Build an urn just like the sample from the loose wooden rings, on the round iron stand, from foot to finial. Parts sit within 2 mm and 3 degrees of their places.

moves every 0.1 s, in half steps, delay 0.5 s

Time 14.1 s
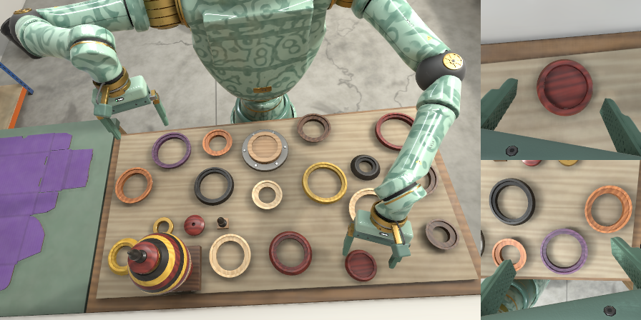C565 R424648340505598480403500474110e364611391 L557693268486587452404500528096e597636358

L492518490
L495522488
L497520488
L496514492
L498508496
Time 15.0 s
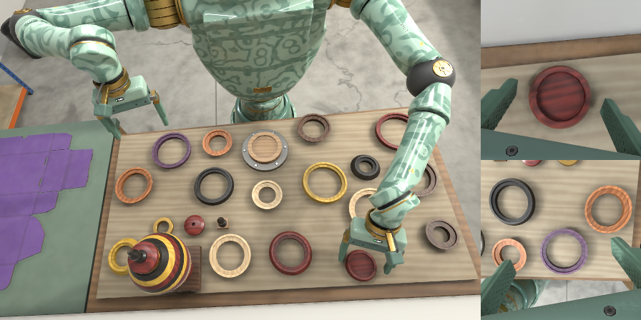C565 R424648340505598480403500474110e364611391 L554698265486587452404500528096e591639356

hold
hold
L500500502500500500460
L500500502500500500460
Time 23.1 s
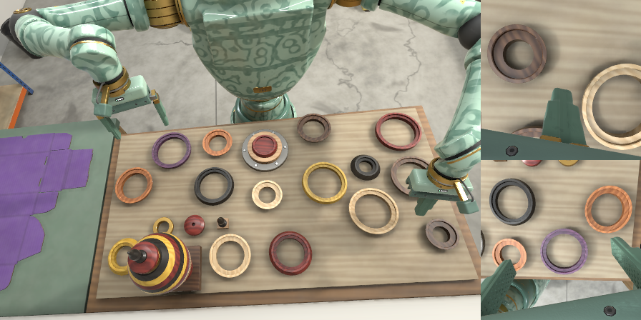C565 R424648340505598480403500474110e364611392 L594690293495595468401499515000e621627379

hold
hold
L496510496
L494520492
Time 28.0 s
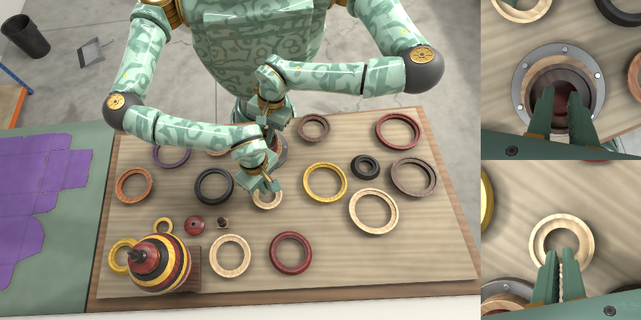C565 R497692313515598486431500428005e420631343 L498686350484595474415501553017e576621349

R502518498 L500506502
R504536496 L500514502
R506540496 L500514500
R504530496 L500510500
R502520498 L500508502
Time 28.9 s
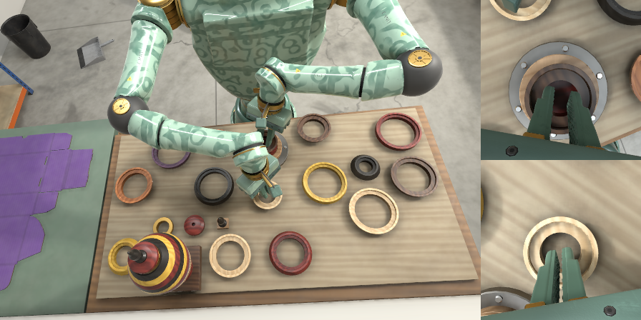C565 R497699312515598486431500428005e421634343 L498689350484595474415501553017e576623349

R500498500500502500500 L500500500
hold
hold
hold
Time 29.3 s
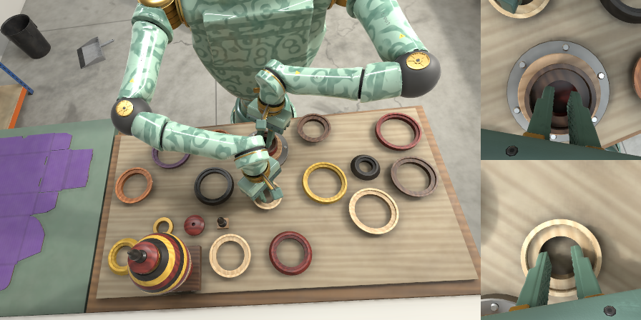C565 R498701312515598486430500428026e422636343 L498691350484595473415501553017e575624349

L500498502500500500491
L500498502500500500491
L500500500500500500493
L500500500
hold
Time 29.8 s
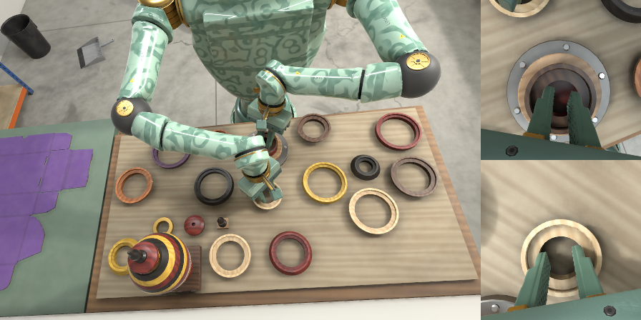C565 R498701312514598486430500429027e422636343 L498691350484595474415500553017e576624349

hold
L502488504
L506468510
R500492504 L524458509502498500500
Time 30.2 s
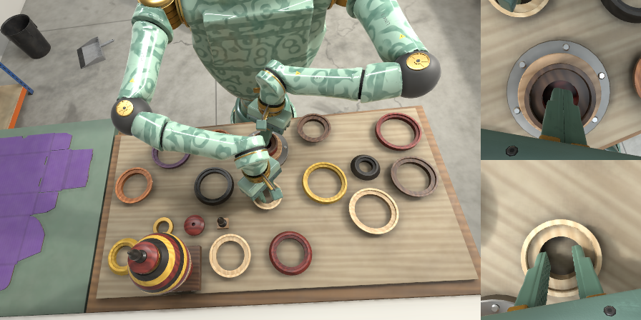C565 R498701312514598486430500429027e422636343 L498691350484595474415500553000e576624349

R500478508 L554462501502494500500
R499462516500502500500 L580470494504490498500
R501450526500504500500 L594474492506486498500
R500444538500504500500 L599478491508484496500e598488549
R500444550500506500500 L601480491508484496500
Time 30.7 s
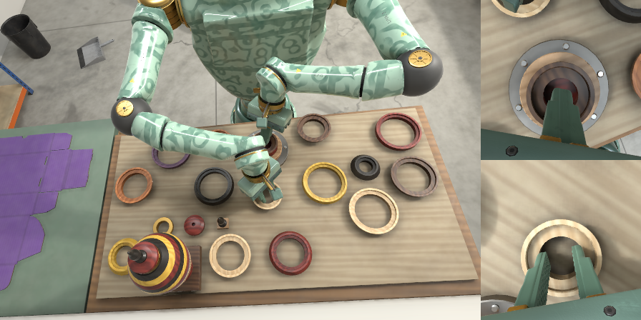C565 R498701312515598486430500429027e422636343 L498688351484595474415500553000e576622349

R499448558500508500500 L603484491508482494500
R499458566500508500500 L600486493508482494500
R499470572502506500500 L601486491510482494500
R500484578502506500500 L603488491510482496500
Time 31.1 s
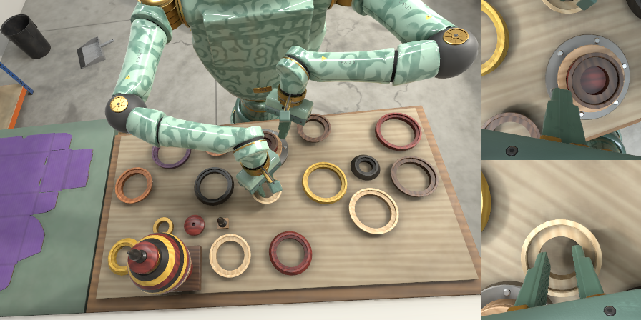C565 R498694315515598485429500430027e421631343 L513681350486596475412499547000e592616355

R500498576502506502500 L603492491508484496500
R501512572502506502500 L601494491506486496500
R499518560500504500500 L587498490506488496500
R500518546500504500500 L566504491504492496500
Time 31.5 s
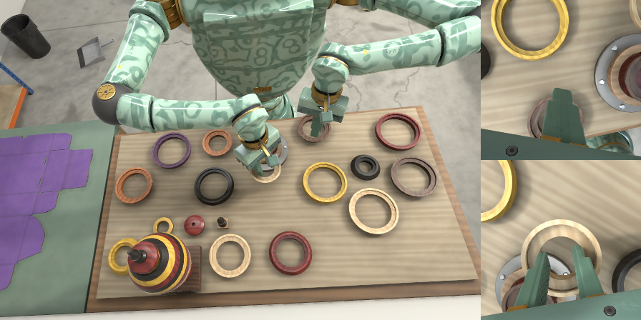C565 R498683327514598484425500434027e418623343 L535677348491597479407499536000e611614368

R499512528 L542504494
R499506512 L520502499500498498500
R500500504
hold
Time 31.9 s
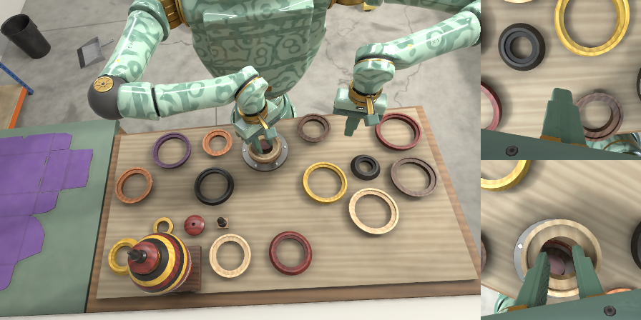C565 R498682343513598484422500437027e420618342 L556675346495599485403499525000e624615385

hold
R502506500
R502514500
R502514500
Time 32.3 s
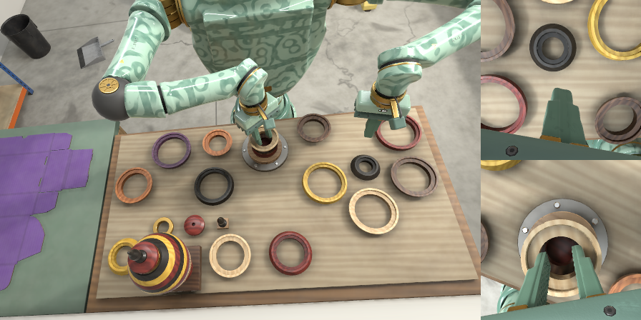C565 R498685349513598483421500439027e422619342 L566676345496599486402499521000e628616392

R500510498
R500508500
R498508502
R500506502
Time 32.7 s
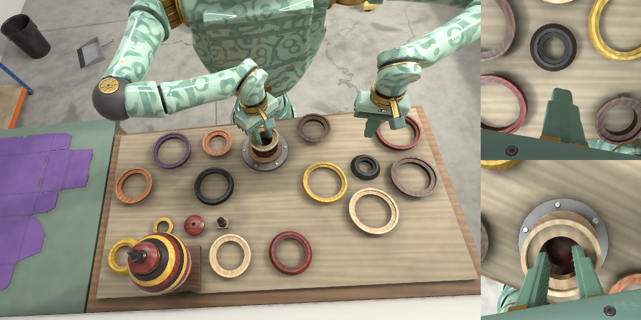C565 R498685349513598483421500439027e422619342 L566676345497599486402500521000e628616392

R500504500
hold
hold
R500502500500500500490
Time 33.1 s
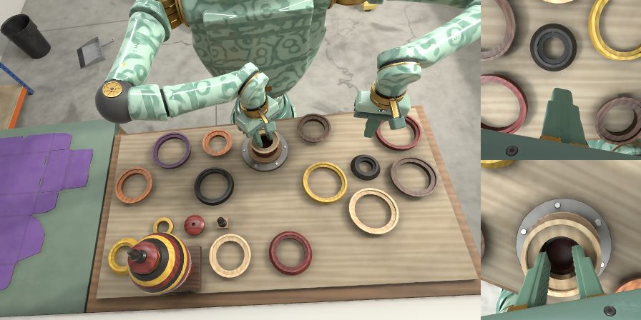C565 R498688349513598484421500439027e422621342 L566676345497599486402500521000e628616392

R500502500500500500490
R500500500500500500491
hold
hold
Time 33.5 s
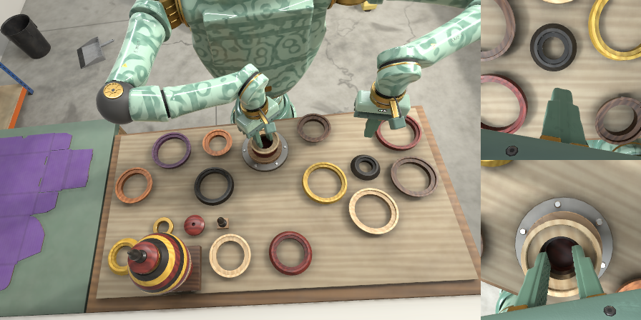C565 R498689349513598484421500439027e422622342 L566676345497599486402500521000e628616392

hold
R498488502
R496472506
R477466511
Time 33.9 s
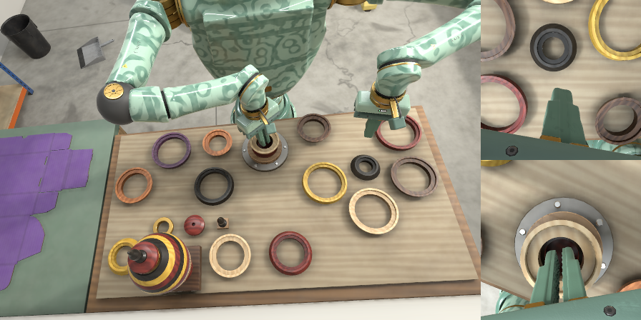C565 R498689349513598484421500439006e422622342 L566676344497599486402500521000e628616392

R449472514502502500500
R427484517504506502500e431490519
R413494518506508504500e421496526
R409504520508510504500e416502536
R409514520506512506500e414508540
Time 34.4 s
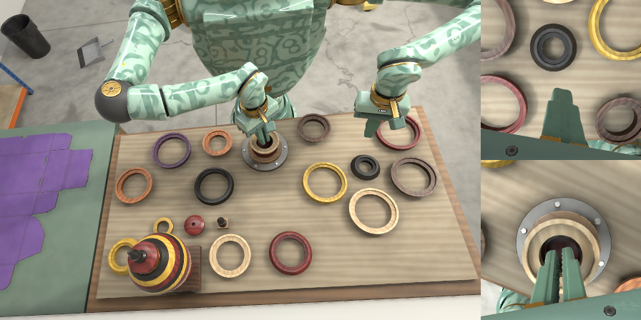C565 R498686349513598484421500439006e422620342 L566676344497599486402500521000e628616392

R413528520506510506500
R423544516506510504500
R439550511506508504509
R462546506504504504500
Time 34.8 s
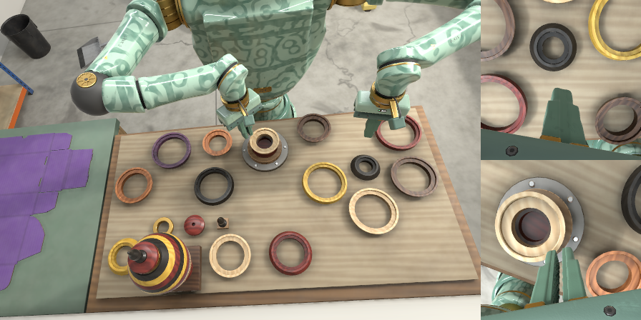C565 R484682353511598486419501441006e408617346 L566676345497599486402500521000e628617392

R480532503502502502500
R494514502
R498504500
R500500500
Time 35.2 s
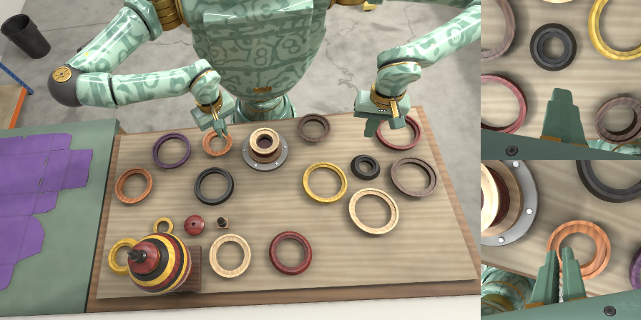C565 R465688356507599489415501448006e391621355 L566676345497599486402500521000e628616392

hold
hold
hold
hold
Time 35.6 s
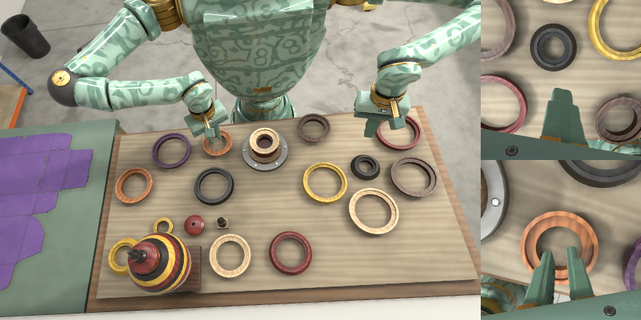C565 R460695357506599491414501450015e386626359 L566676345497599486402500521000e628616392

hold
R502500500
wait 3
R502508500
R504520500
R502524500
R502520500
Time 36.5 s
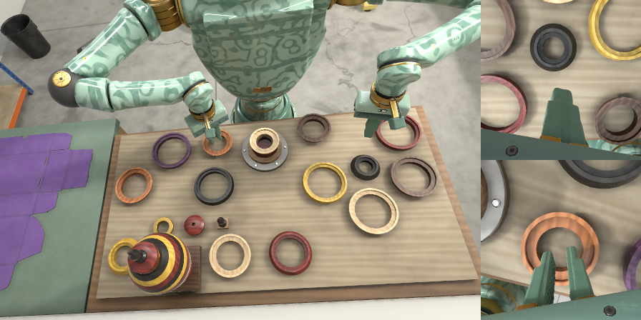C565 R460695357506599491414500450015e387626359 L566676345497599486402500521000e628616392

R502514500
R500506500500500500519
R500502500
R500500502500500500508
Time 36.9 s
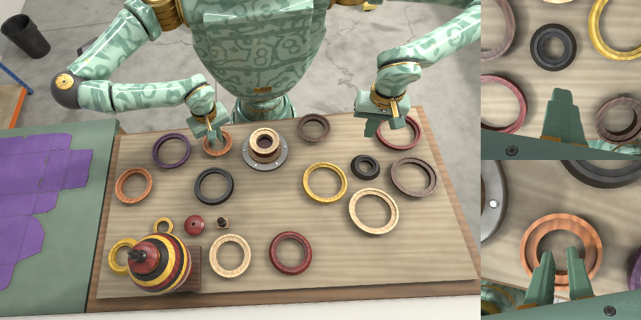C565 R461698357505599491414500450015e387628358 L566676345497599486402500521000e628616392

R500500502500498500500
hold
R500500500500498500500
hold
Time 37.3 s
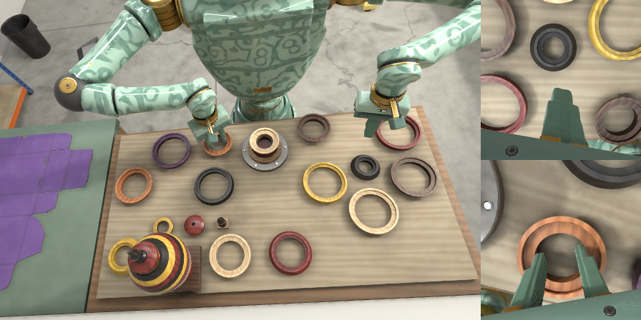C565 R461701357505599491414500450034e388630358 L566676345497599486402500521000e628616392

hold
R502478500
R508452498500498500500
R518428497500496500500
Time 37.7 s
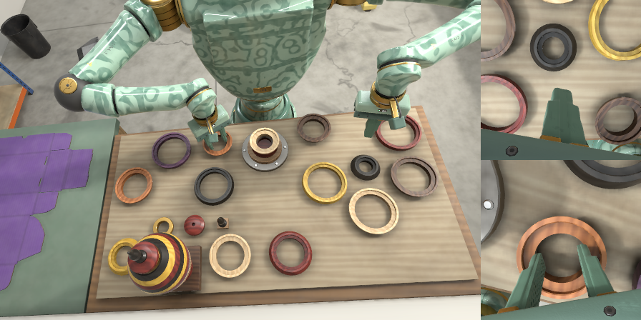C565 R461701357506599491414500449038e388630358 L566676345497599486402500521000e628616392

R530416495500494500500
R547414490500494502500
R563424489500492502500
R581448486500492500500
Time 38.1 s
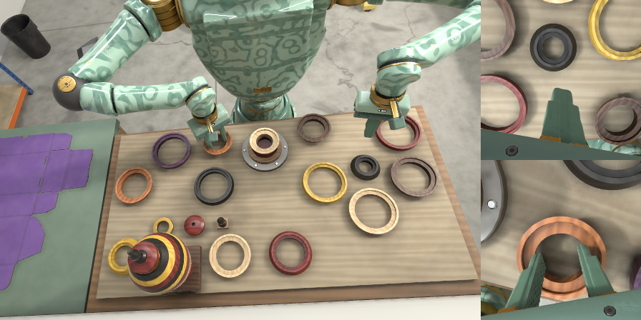C565 R461698356506599491414500448038e388629358 L566676344497599486402500521000e628616392

R591476482500492500500
R595504480500492500500
R591522482500494498500
R573528485500496498500
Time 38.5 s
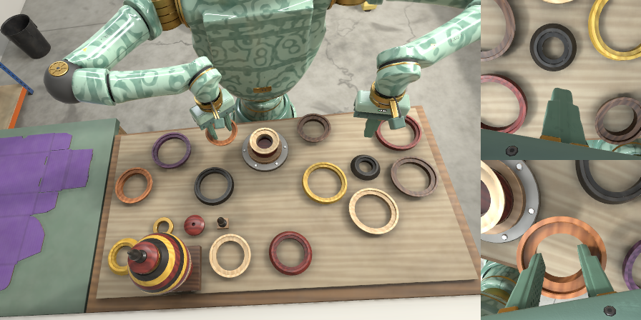C565 R469681355506599491417500445038e394616354 L566676345497599486402500521000e628616392

R553526490500496498500e549530486
R528516495
hold
hold
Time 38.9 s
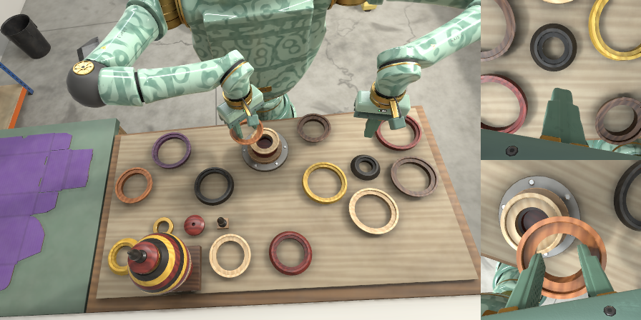C565 R489677351505600492420499440038e413610345 L566676344497599486402500521000e628616392

hold
hold
hold
R498508500
